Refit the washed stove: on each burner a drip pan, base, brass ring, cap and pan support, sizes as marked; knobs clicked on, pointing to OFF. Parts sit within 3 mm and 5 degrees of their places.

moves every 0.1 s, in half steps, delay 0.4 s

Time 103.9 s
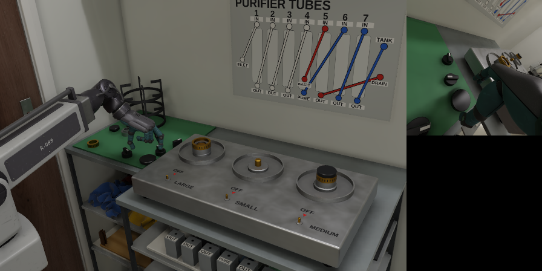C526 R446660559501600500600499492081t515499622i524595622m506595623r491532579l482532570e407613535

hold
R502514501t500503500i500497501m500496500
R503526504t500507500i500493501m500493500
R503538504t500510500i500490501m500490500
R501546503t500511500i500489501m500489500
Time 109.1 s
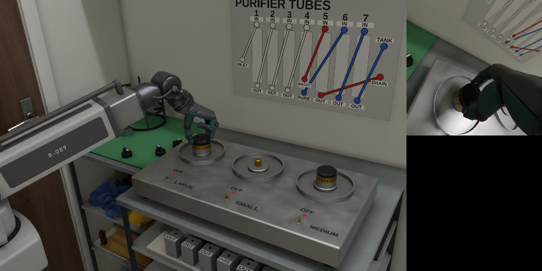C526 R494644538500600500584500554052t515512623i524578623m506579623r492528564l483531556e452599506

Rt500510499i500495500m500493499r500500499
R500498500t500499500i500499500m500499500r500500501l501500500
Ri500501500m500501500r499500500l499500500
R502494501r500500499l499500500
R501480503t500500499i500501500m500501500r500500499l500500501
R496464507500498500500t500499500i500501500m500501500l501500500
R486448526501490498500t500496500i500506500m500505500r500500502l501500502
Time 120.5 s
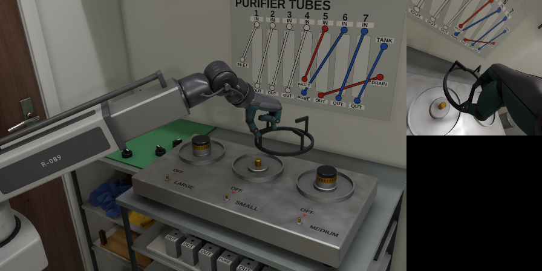C526 R544625498515599508591484539017t515520622i515571623m507533570r492529564l483531556e489586475

R540534456499516497500
R527534471499510497500
R515526485499506497500
R505516496
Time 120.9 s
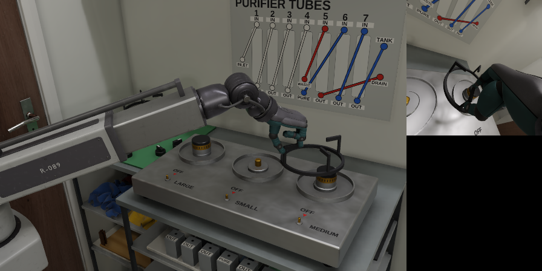C526 R558631481516599505596483521017t515520622i515571623m507533570r492529564l483531556e498591466

R500508500
R499502502
hold
hold
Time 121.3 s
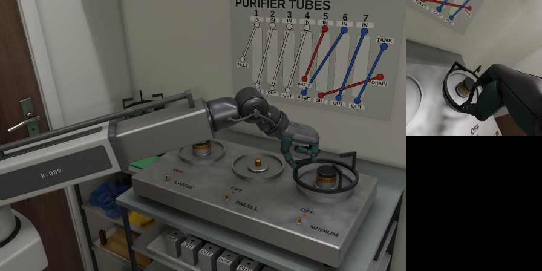C526 R561637477517599504597483518017t515520622i515571623m507533570r492529564l483531556e501596464

hold
hold
R499496506
hold
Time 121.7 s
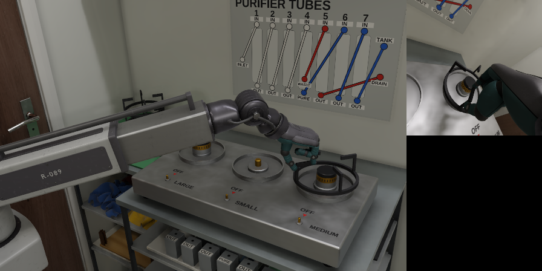C526 R561637477517599503597483518017t515520622i515571623m507533570r492529564l483531556e501597464

hold
hold
R496504503501502494500
R492510502500502491500
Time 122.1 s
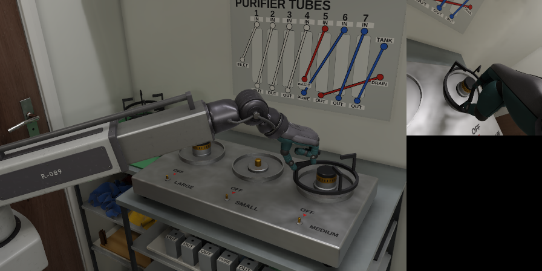C526 R561637478517599503597483518017t515520622i515571623m507533570r492529564l483531556e501597465

R490514501501502489500
R493516501501500489500
R497516501502500492500
R502510501
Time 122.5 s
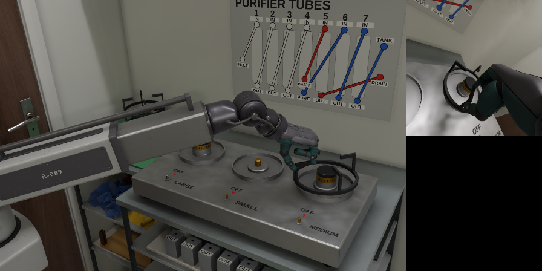C526 R560638478520598503597480517017t515520622i515571623m507533570r492529564l483531556e499599465

R505506503500500500500
R505504503499500502500
R505502503499500506500
R505498503498500508500
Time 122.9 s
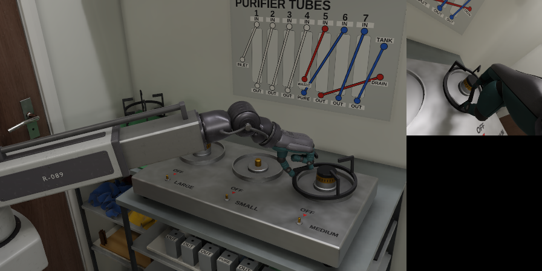C526 R560642478524597505596476516017t515520622i515571623m507533570r492529564l483531556e497603464

R505496503498500508500
R504496502499500506500
hold
R499496502
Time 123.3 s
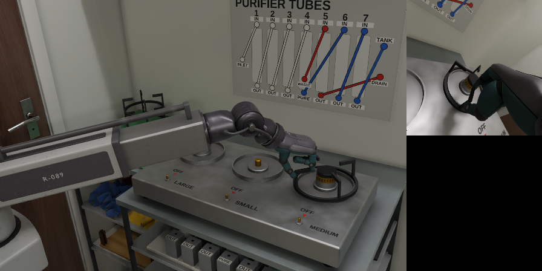C526 R561643478519598504597480516017t515520622i515571623m507533570r492529564l483531556e500602465

hold
hold
R501500503
R502504501
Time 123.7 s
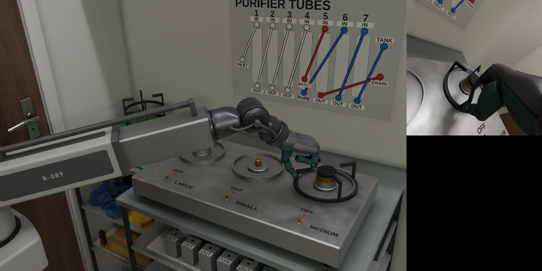C526 R561643478516599503597484517017t515520622i515571623m507533570r492529564l483531556e502601465

R502506501
R501506503
hold
R499500502
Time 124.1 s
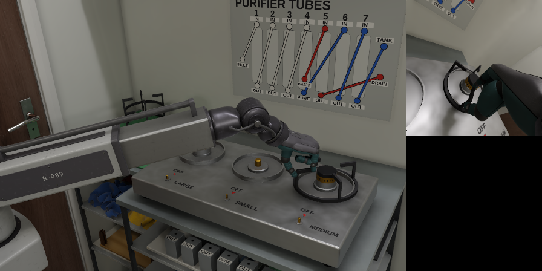C526 R561643478516599503597484517017t515520622i515571623m507533570r492529564l483531556e502602465

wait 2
R499500502500500500500t502522494i503477495r500500499
Rt501500500i500499500r501500500
Rt500499500i500501500r499500500
R499498502r499500500
R498494504t500500499i501500500
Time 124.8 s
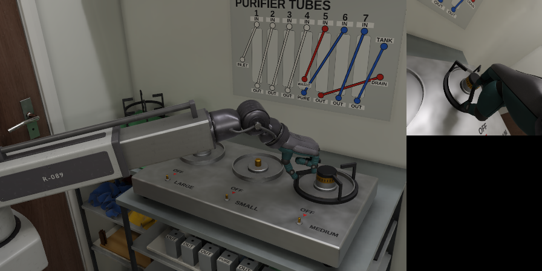C526 R561644478516599503597484517018t515520622i515572623m507533570r492529564l483531556e502602465

R498488504i500501500r500500499
R499480502t500496500i500504500m500500501r501500500l500500501
R499472502i500505500m500500503r500501505l499501504
R499460502t500499501i500503500m499501511r500501506l500500506
R499452502t500502501i501500500m499503513l500500510
